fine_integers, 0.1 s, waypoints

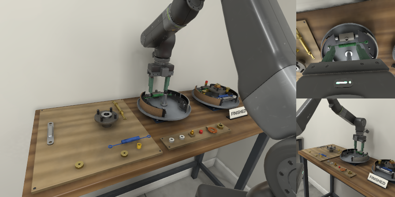R 602 276 81, 0 0 -100, 53 -85 0, 69. Base. Camera -142 242 386, 90 9 -43, 15 -99 9
60181,27591,8143,30171,8710,-15,6880,0,0,0

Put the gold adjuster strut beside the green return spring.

57709,31374,11357,31234,3158,-2,10880,10,-8,-10
